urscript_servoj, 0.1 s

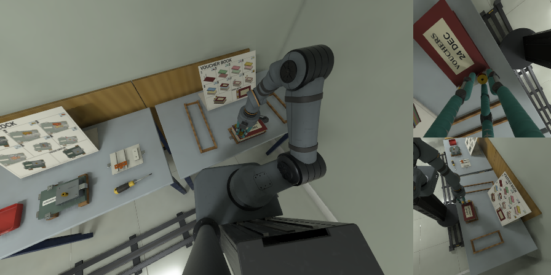R joints 77 -87 35 125 -7 23 -109, 394 -101 82, -1 -1 -100, -91 -42 1, 34. Torso joints 773. Base. Camera 4 161 808, 47 -6 -88, -13 -99 0
servoj([1.3457, -1.5239, 0.6114, 2.1885, -0.1157, 0.4020, -1.9109])
rq_move(188)
set_torso([0.773])
set_base([0.000, 0.000, 0.0000])

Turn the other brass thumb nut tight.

servoj([1.3075, -1.4869, 0.6048, 2.2149, -0.1171, 0.3821, -2.3689])
set_base([0.000, 0.000, 0.0001])
